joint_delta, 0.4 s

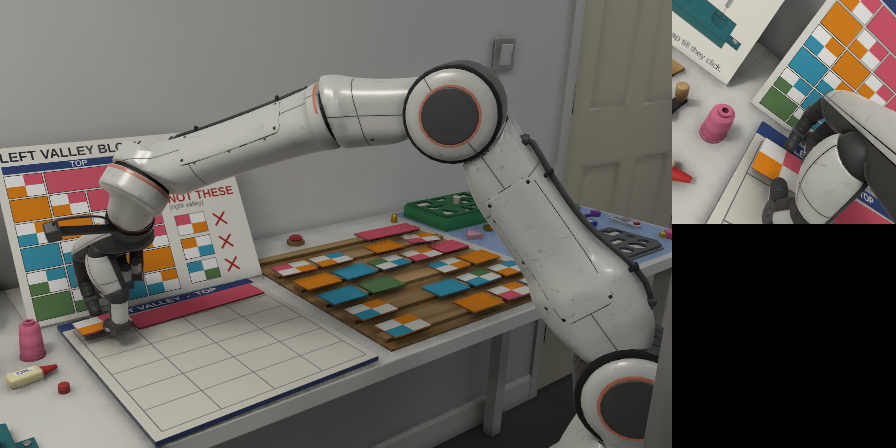R joints -34 30 81 -45 47 42, 703 363 22, 2 -1 -100, 100 0 2, 26, tips 23 33 155, 24 98 157, 9 63 91, -14 60 82, -31 59 74. Torso joints 316. Base. Camera -243 666 479, 75 -60 -30, -62 -78 2

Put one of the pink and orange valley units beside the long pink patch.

R499502514489478518485t500504499i501495499m500499501r500500500l501500500 B500500500
